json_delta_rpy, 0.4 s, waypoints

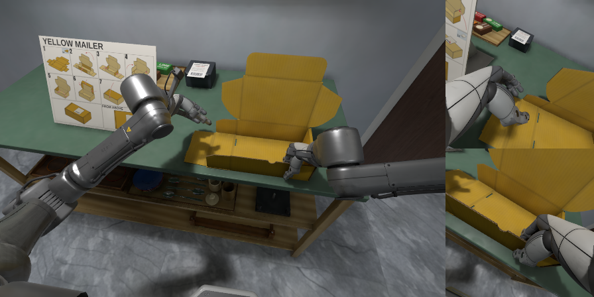R 514 -140 18, -17 17 -97, 99 2 -17, 0, tips 17 41 133, 24 54 134, 6 54 133, -11 53 130. L 631 129 115, 14 -74 -66, -81 -47 35, 48, tips 13 -18 134, 25 -83 135, 7 -83 135, -11 -84 131. Base. Camera 131 10 562, 64 8 -76, 12 -99 0

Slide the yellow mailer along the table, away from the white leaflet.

{"right": {"position": {"x": -7.8, "y": -40.4, "z": -4.2}, "rotation": {"roll": -0.2, "pitch": 0.3, "yaw": -3.6}, "thumb": {"thumb_x": 3.5, "thumb_y": 34.0, "thumb_z": -17.5}, "index": {"index_x": -3.7, "index_y": -19.2, "index_z": -10.1}, "middle": {"middle_x": -0.3, "middle_y": -8.0, "middle_z": -4.4}, "ring": {"ring_x": 0.2, "ring_y": -3.4, "ring_z": -1.6}}, "left": {"position": {"x": 68.1, "y": -25.6, "z": -15.7}, "rotation": {"roll": 0.0, "pitch": -0.1, "yaw": 0.2}, "grip": 0.46, "thumb": {"thumb_x": -0.2, "thumb_y": -0.1, "thumb_z": 0.0}, "ring": {"ring_x": 0.0, "ring_y": -0.3, "ring_z": 0.0}}}
